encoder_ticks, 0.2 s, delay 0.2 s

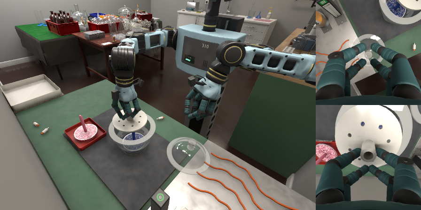R joints 93 2 -82 50 83 -94 -47, 590 -10 199, 9 1 -100, -8 100 0, 22, tips 19 -19 131, 19 19 131, -19 7 127, -19 -6 126. L joints 117 67 -100 124 -85 77 -59, 457 205 251, 34 -16 -93, -44 -90 0, 7, tips 19 12 131, 19 -12 131, -19 -12 131, -19 12 131. Torso joints 654. Base. Camera 855 392 602, -60 -53 -60, -68 73 3
3103,2069,1117,2613,2994,975,1508,22,19,-19,131,19,19,131,-19,7,127,-19,-6,126,3375,2807,906,3457,1080,2926,1382,7,19,12,131,19,-12,131,-19,-12,131,-19,12,131,654,0,0,2048

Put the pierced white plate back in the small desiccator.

3099,2033,1117,2579,2987,984,1510,7,19,-7,126,19,1,123,-19,2,125,-19,-1,125,3375,2807,906,3457,1080,2926,1382,8,19,12,131,19,-13,131,-19,-12,131,-19,12,131,655,0,0,2048
